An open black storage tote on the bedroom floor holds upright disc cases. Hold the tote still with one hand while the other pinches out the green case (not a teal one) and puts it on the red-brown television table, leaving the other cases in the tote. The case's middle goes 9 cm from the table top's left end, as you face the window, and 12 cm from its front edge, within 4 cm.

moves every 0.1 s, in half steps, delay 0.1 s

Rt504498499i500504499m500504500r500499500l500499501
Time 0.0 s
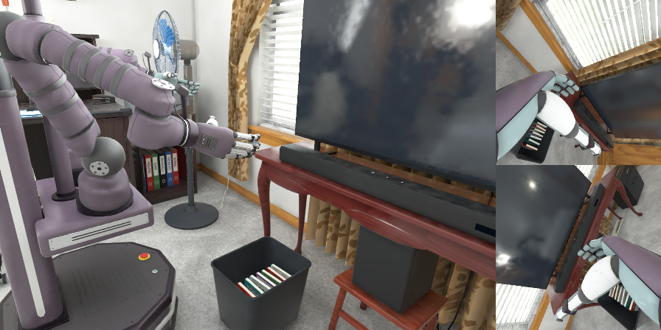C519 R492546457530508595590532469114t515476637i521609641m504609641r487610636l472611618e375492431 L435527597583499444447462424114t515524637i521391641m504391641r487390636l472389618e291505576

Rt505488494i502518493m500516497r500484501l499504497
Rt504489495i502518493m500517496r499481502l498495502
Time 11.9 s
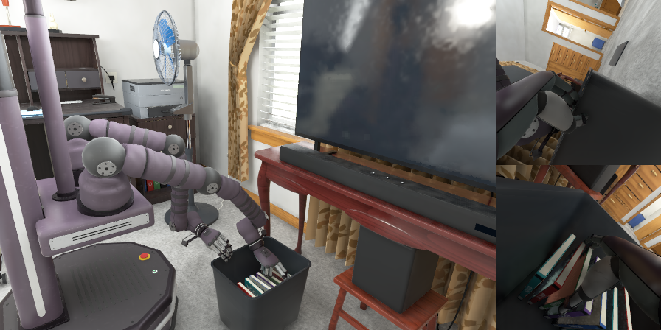C519 R529728533508599491575488434114t514483640i525645624m502640637r492530561l478531556e466606511 L480705537570567476475555580001t515469639i520452640m504453641r488451637l473454621e424590566

Rt498508502
Rt500507503m501491505
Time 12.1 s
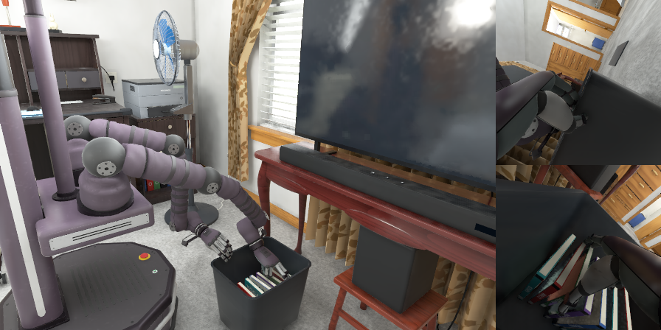C519 R529728533508599492575489434114t514483639i525645624m501644635r492530561l478531556e466605511 L480705537570567476475555580001t515469639i520452640m504453641r488451637l473454621e424590566

Rm501490505
hold
hold
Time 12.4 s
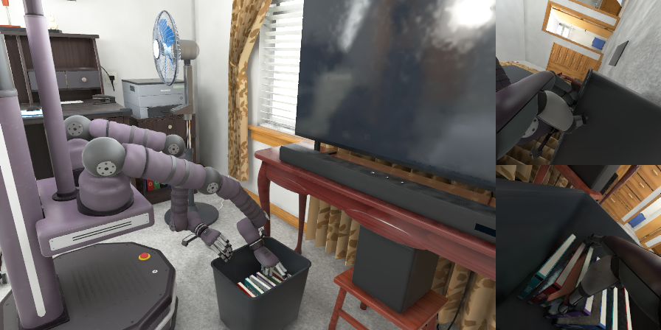C519 R529728533508599491575488434114t515485641i525645624m502643636r492530561l478531556e466605511 L480705537570567476475555580001t515469639i520452640m504453641r488451637l473454621e424590566

R498484501
R498468501499500498500t500506502
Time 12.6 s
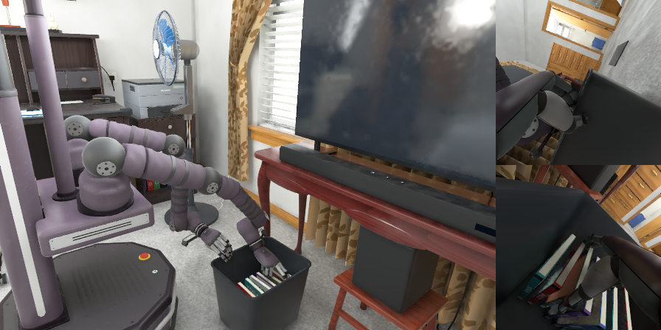C519 R529728533508599491575488434114t515485641i525645624m502642636r492530561l478531556e466606511 L480705537570567476475555580001t515469639i520452640m504453641r488451637l473454621e424590566

R499444503496500497500t500507502m501493503e513438523
R497426504494500494500t499509502e513420527
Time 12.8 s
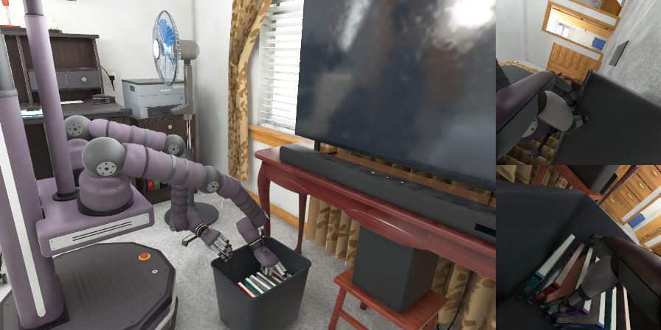C519 R529725533508599491575488435114t516484641i525645624m502642636r492530561l478531556e467601513 L480705537570567476475555580001t515469639i520452640m504453641r488451637l473454621e424590566

R492410507493500492500e511408533
R487398510491500491500e508400530
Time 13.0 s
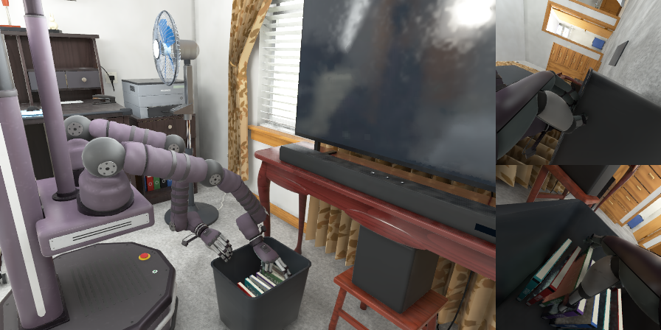C519 R529721533509599490575486435114t516486641i525645624m502642636r492530561l478531556e468597514 L480705537570567476475555580001t515469639i520452640m504453641r488451637l473454621e424590566

R484392513491500491500e501400531
R481390515491500491500 Lt500490498i500503499m501505498
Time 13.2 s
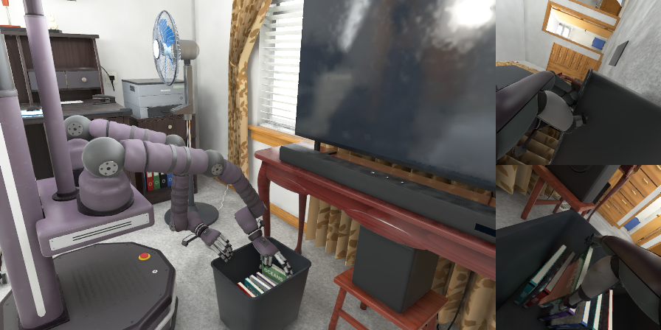C519 R528711534513598488574482435114t515488641i525645624m502642636r492530561l478531556e469584518 L480705537570567476475555580001t515469639i520452640m504453641r488451637l473454621e424590566

R477390520492500493500
R473392522492500493500
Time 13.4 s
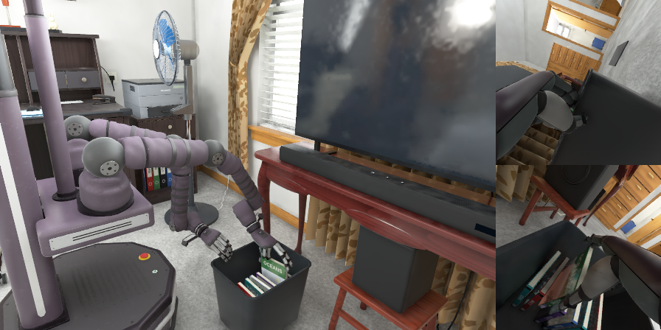C519 R527703535515598485574479436114t515488641i525645624m502642636r492530561l478531556e468576520 L480705537570567476475555580001t515469640i521452640m504453641r488451637l473454621e424590566

R472392524493500495500
R471394525493500495500
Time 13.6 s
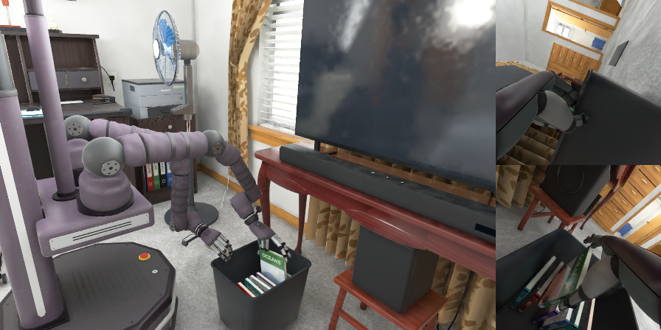C519 R525696537516597484573477436114t515488641i525645624m502642636r492530561l478531556e468572521 L480705537570567476475555580001t515469640i521451640m505453641r488451637l473454621e424590566

R471392525
R470394524494500497500
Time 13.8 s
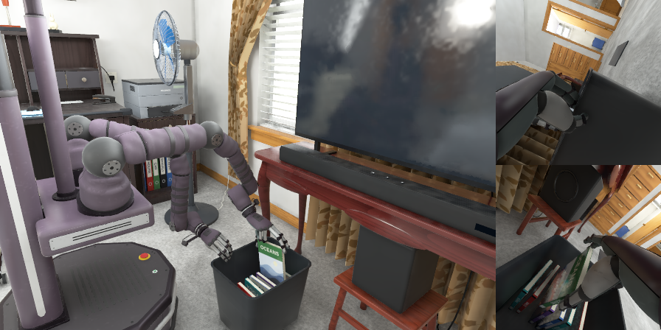C519 R522685539518597482573474437114t515488641i525645624m502642636r492530561l478531556e466561523 L480705537570567476475555580001t515469640i521451640m505453641r488451637l473454621e424590566

R471394523495500496500
R471394523495500496500e473420506
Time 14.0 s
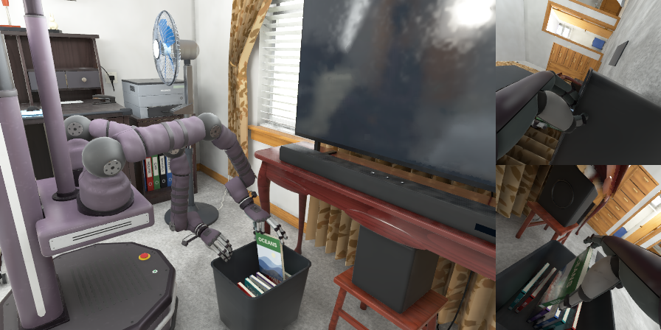C519 R521679541519596481573473437114t515488641i525645624m502642636r492530561l478531556e465557523 L480705537570567476475555580001t515469640i521451640m505453641r488451637l473454621e424590566

R473398522495498496500
R474402519496496497500
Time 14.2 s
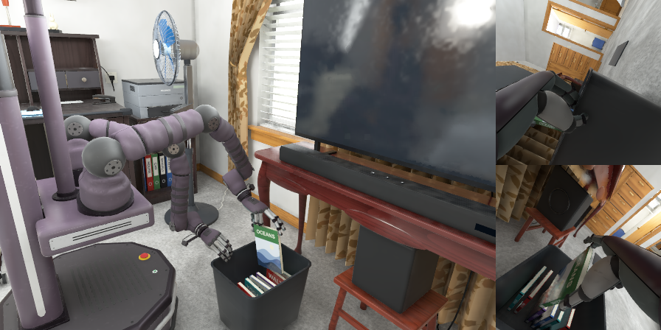C519 R518668543521596480573471437114t515488641i525645624m502642636r492530561l478531556e462547523 L480705537570567476475555580001t515469640i521451640m505453641r488451637l473454621e424590566

R476412518496494497500
R478424514497494499500
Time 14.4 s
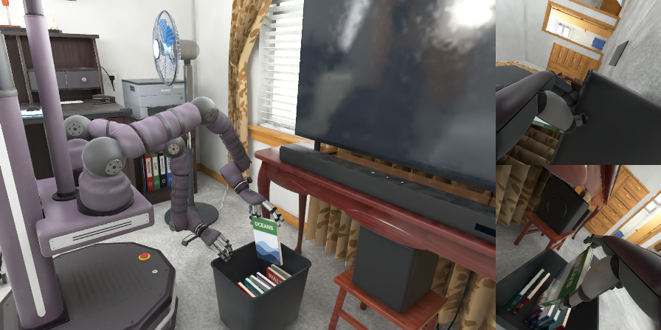C519 R517662544521595479573470438114t515488641i525645624m502642636r492530561l478531556e461544523 L480705537570567476475555580001t515469640i521451640m505453641r488451637l473454621e424590566

R485448510497496499500
hold
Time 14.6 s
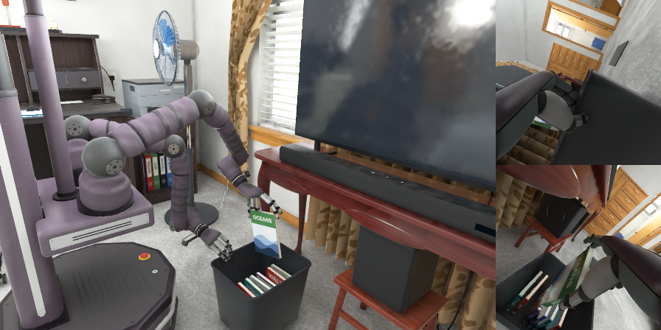C519 R514655546522595479574469440114t515488641i525645624m502642636r492530561l478531556e459537522 L480705537570567476475555580001t515469640i521451640m505453641r488451637l473454621e424590566

R497488502
hold
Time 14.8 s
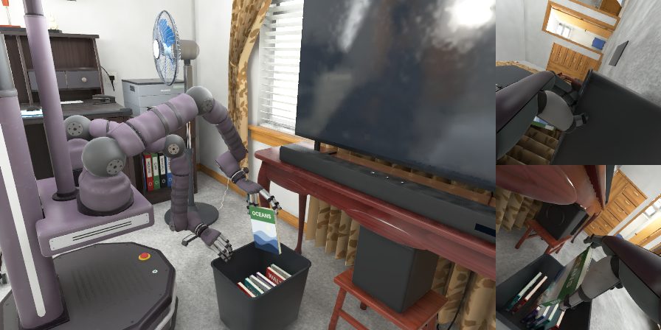C519 R514653546523595478574469441114t515488641i525645624m502642636r492530561l478531556e458537522 L480705537570567476475555580001t515469640i521451640m505453641r488451637l473454621e424590566

hold
hold
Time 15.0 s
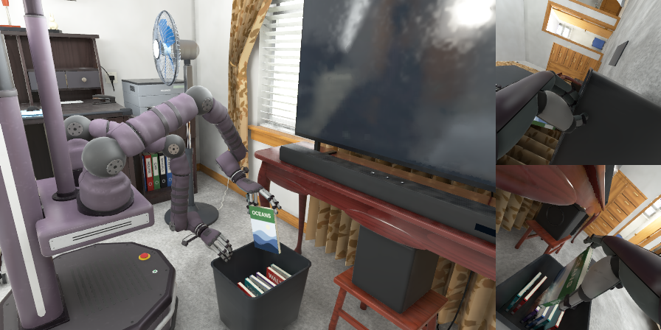C519 R514652546522595478574469441114t515488641i525645624m502642636r492530561l478531556e458537522 L480705537570567476475555580001t515469640i521451640m505453641r488451637l473454621e424590566

R491470505499496498500
R483438511499490498500
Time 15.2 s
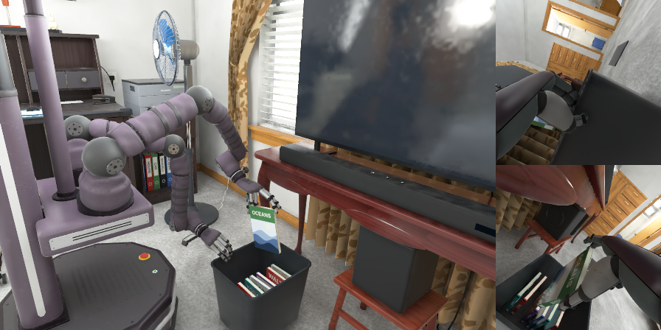C519 R514652546522595478574469441114t515488641i525645624m502642636r492530561l478531556e458537522 L480705537570567476475555580001t515469640i521451640m505453641r488451637l473454621e424590566

R474402519499482498500
R467382523499476498500
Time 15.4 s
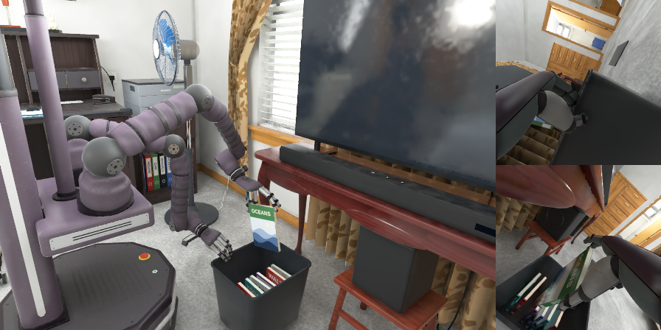C519 R512647547524595479576468443114t515488641i525645624m502642636r492530561l478531556e456530520 L480705537570567476475555580001t515469640i521451640m505453641r488451637l473454621e424590566

R463370525497472499500
R462366526497468499500
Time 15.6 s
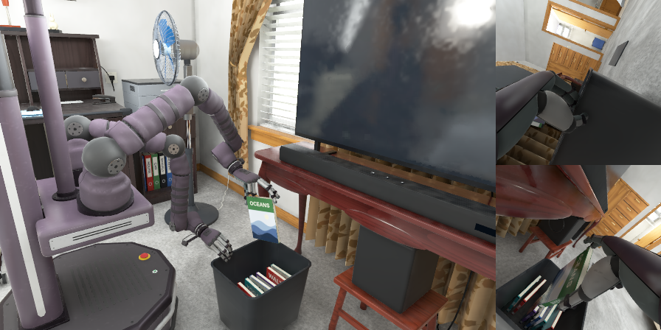C519 R510637549525595480580468449114t515488641i525645624m502642636r492530561l478531556e453522517 L480705537570567476475555580001t515469640i521451640m505453641r488451637l473454621e424590566

R463364525497468499500
R463364523499468498500
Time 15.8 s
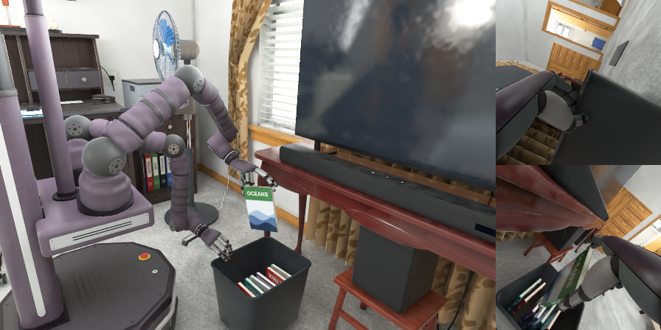C519 R507627551527595482584468457114t515488641i525645624m502642636r492530561l478531556e449514512 L480705537570567476475555580001t515469640i521451640m505453641r488451637l473454621e424590566

R463364523500468500500
R463364523501468502500
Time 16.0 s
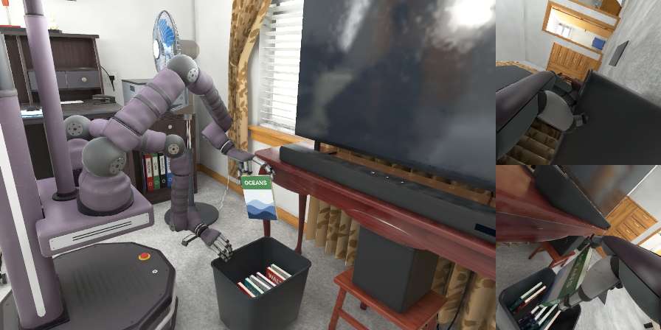C519 R504616554529594485587467464114t515488641i525645624m502642636r492530561l478531556e445507507 L480705537570567476475555580001t515469640i521451640m505453641r488451637l473454621e424590566

R463364525499468503500
R463362525499466503500
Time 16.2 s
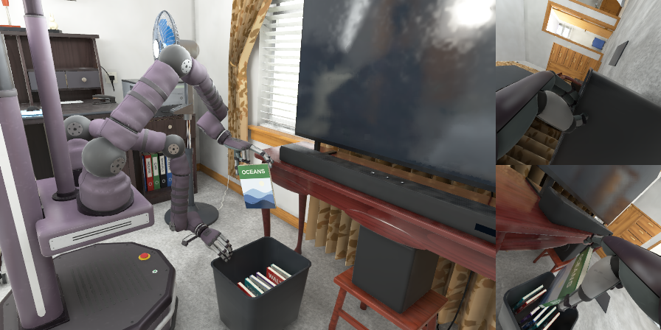C519 R501605556530595487591468472114t515488641i525645624m502642636r492530561l478531556e442501500 L480705537570567476475555580001t515469640i521451640m505453641r488451637l473454621e424590566

R464362527500466504500
R467362527500466504500
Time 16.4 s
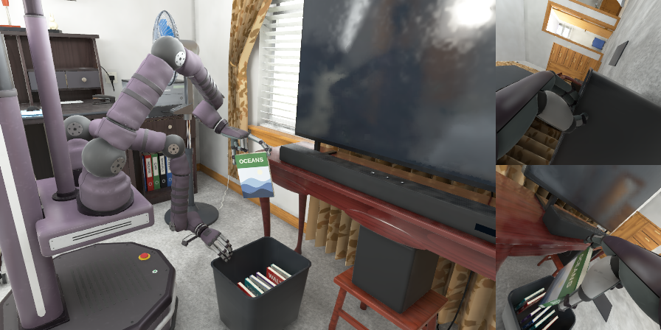C519 R499594558530595490593469481114t515488641i525645624m502642636r492530561l478531556e439496493 L480705537570567476475555580001t515469640i521451640m505453641r488451637l473454621e424590566

R473364533500466504500
R480366543501462506500
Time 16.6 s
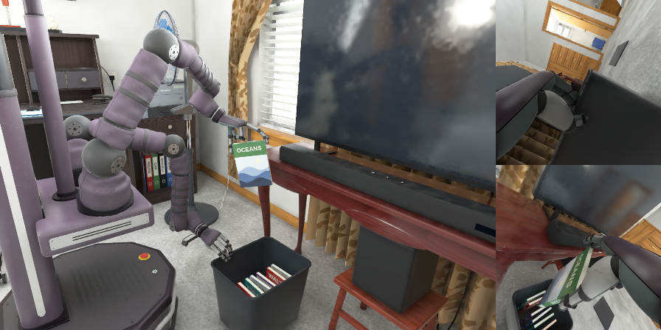C519 R497585560529595492595470488114t515488641i525645624m502642636r492530561l478531556e437494489 L480705537570567476475555580001t515469640i521451640m505453641r488451637l473454621e424590566

R495374553499458507500
R510384563500456509500
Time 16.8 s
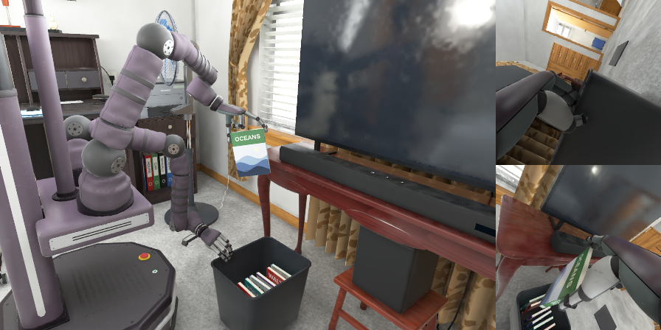C519 R495575563529596495596471498114t515488641i525645624m502642636r492530561l478531556e435491484 L480705537570567476475555580001t515469640i521451640m505453641r488451637l473454621e424590566

R529402573500454509500
R547420581502452508500
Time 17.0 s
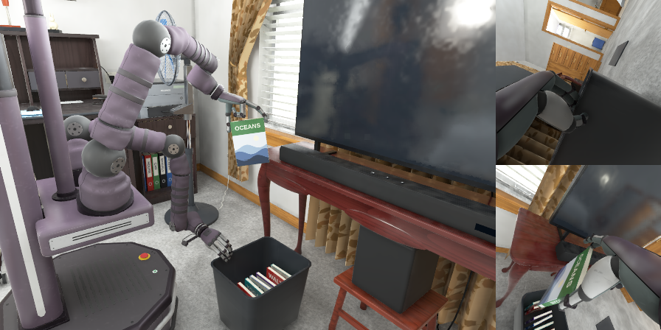C519 R495565568527596498596474510114t515488641i525645624m502642636r492530561l478531556e435490481 L480705537570567476475555580001t515469640i521451640m505453641r488451637l473454621e424590566

R566440589502452508500
R581458592500452509500
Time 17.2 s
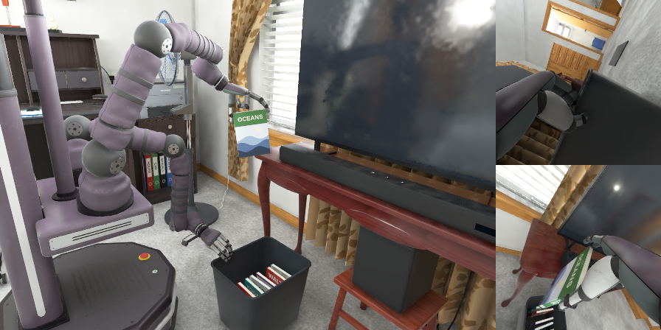C519 R498558575524597502595477522114t515488641i525645624m502642636r492530561l478531556e437491480 L480705537570567476475555580001t515469640i521451640m505453641r488451637l473454621e424590566

R594476594499454510500e570556555
R603490591499454510500
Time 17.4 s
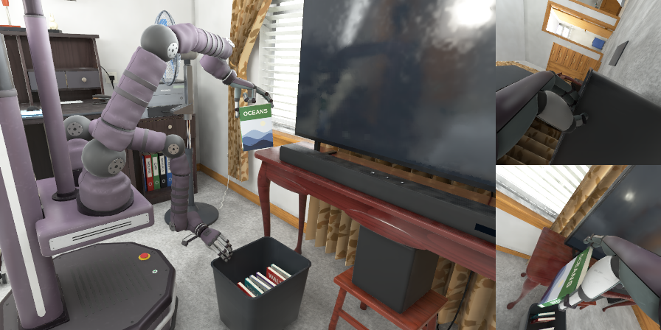C519 R504554583521598504591479535114t515488641i525645624m502642636r492530561l478531556e441494483 L480705537570567476475555580001t515469640i521451640m505453641r488451637l473454621e424590566

R607504582499458510500
R606514571498462508500
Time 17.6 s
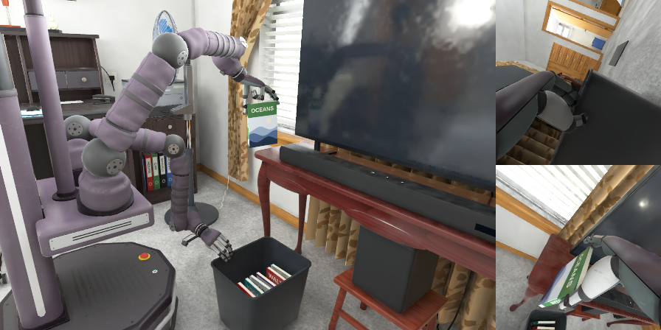C519 R511553590517598506587483547114t515488641i525645624m502642636r492530561l478531556e447499488 L480705537570567476475555580001t515469640i521451640m505453641r488451637l473454621e424590566

R594526558499470507500
R577534544498476505500
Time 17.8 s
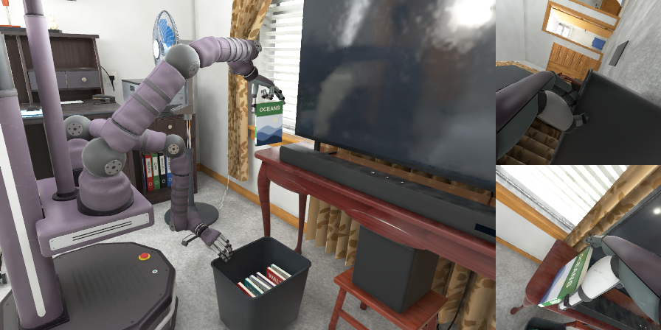C519 R520553597513599506581486556114t515488641i525645624m502642636r492530561l478531556e454507494 L480705537570567476475555580001t515469640i521451640m505453641r488451637l473454621e424590566

R556538531499484503500
R537534521501490502500 Lt501489497i500502499m500505496r500503498
